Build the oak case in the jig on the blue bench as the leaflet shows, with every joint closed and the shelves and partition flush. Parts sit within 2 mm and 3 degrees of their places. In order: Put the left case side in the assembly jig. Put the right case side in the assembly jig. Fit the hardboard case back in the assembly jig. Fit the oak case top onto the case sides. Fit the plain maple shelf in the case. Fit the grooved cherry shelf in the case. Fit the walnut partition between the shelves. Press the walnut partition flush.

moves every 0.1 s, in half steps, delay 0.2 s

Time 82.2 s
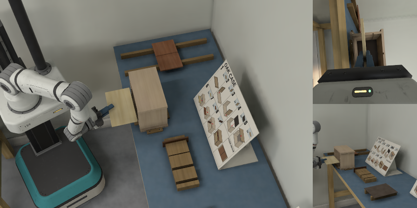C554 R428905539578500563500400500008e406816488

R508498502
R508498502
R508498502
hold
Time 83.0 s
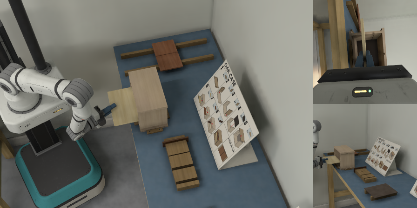C554 R430905540578500563500400500008e407815491

hold
R521498505
R544498510
R563498516
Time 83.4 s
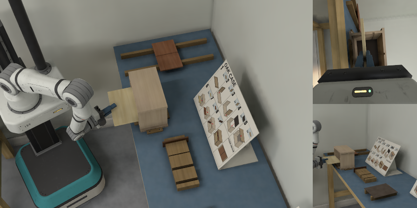C554 R431905540578500563500400500008e408815491

R569498518
R571498518
R571498518
R564498518
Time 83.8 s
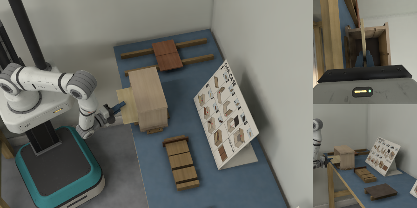C554 R443905543578500563501400500008e411813499

R556498515
R543498513
R533498510
R522498507
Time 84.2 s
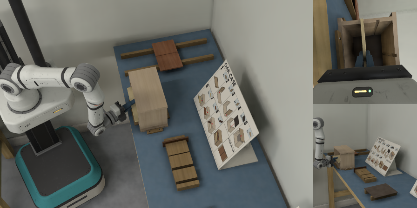C554 R456905546578500562500400500008e413811508

R514498504
hold
hold
hold
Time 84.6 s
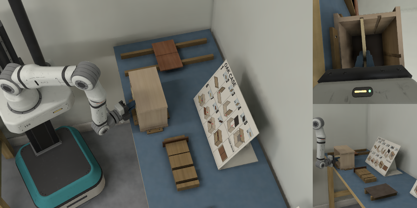C554 R460905547578500563501400500008e414811510

R503498501500500500516
hold
hold
hold
hold
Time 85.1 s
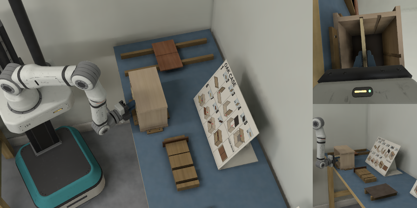C554 R460905547578501563501400500018e414811510

hold
hold
hold
R498502501
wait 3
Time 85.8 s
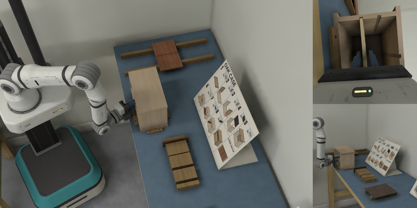C554 R460905547578500563501400500024e414811510

R483500486
R467500472500500500540
R453498464500500500540
R447496469500498500540
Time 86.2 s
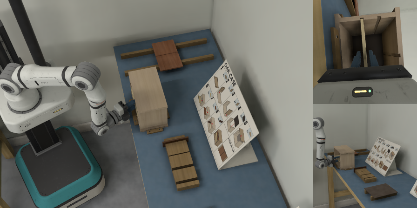C554 R459905547578500563501400500024e414811509

R434490492498492501540
R425484520497488504540
R434478563497482506538
R450476597495480507500
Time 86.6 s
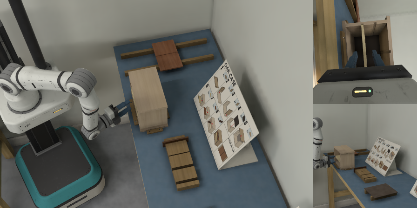C554 R446903542576501565501400501050e410810500

R470476621496480509500
R483478625496484509500
R497480624496488509500
R505482622497492511500
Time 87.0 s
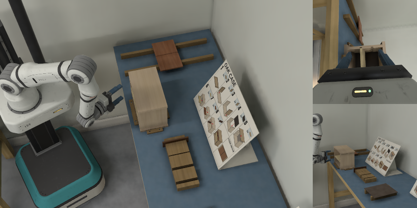C554 R437899561567508574507400504084e411803511

R513484622497498511500
R517486620498504513500
R521488620498514513500
R522490617498520513500
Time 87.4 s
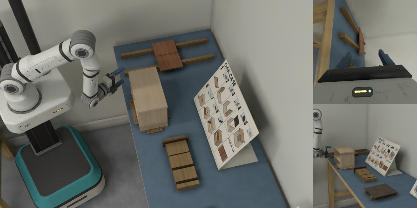C554 R439895586563514576514401507084e411795538

R529496616497524511500
R537504612497524511500
R555512602498520513500
R572516588498514513500
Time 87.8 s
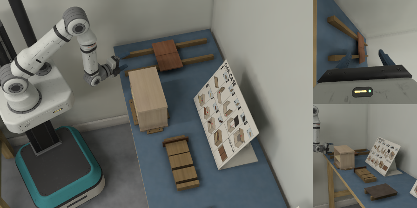C554 R443894607570520568522403506084e401789567

R591520564499504512500
R602524545499494510500
R597524528498488508500
R579520516498488505500
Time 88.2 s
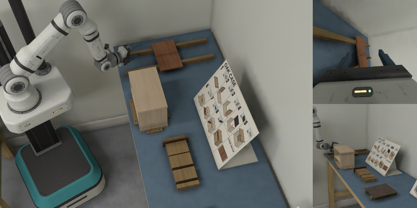C554 R460898627574527562531405505084e396790579

R555514509499490503500
R539512504
R524506503498496501500
R514504501
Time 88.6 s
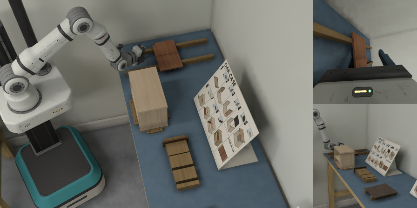C554 R474902631568530567534406508084e402797576

hold
hold
hold
R506514511502500495500
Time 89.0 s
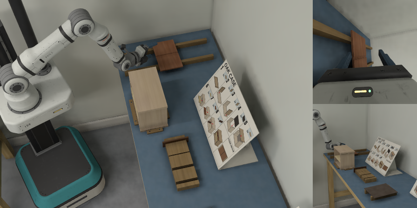C554 R477902631567531568534406509084e404799575

R513528520502500487500
R520530528503500489500
R525518530502500495500
R528510530
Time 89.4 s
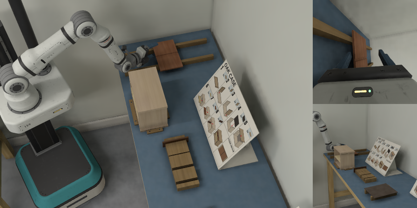C554 R478906634568527568529405508084e405803577

R530512530
R528510526
R521508523
R516504517
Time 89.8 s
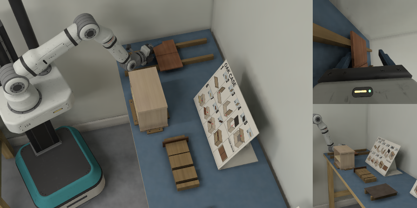C554 R484909640568526568528404507084e407810580

R510504510
R506502506
R501500502
hold
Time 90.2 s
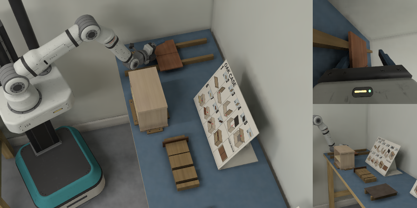C554 R487910643568526568528404507084e407813582

R500498500500500500460
R500498500500500500460
R500500500500500500460
R500500500500500500460
R500500500500500500460
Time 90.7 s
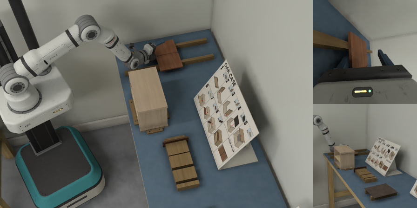C554 R488910643568526568529404507079e407813582

R500498500500500500460
R500498500500500500460
R500498500500500500462
hold
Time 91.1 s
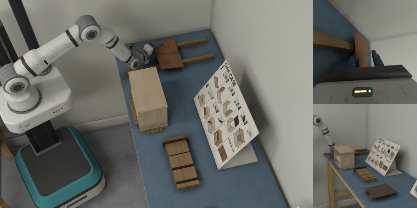C554 R488910643568526568529404507043e407813582

hold
hold
hold
hold
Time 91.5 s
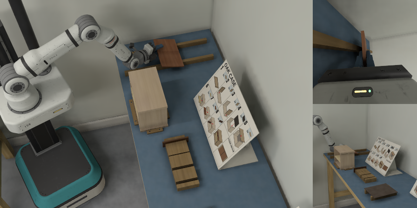C554 R488909643569525568528404507008e407813582

hold
R491486496
R482462492496500502500
R466430484494498497500
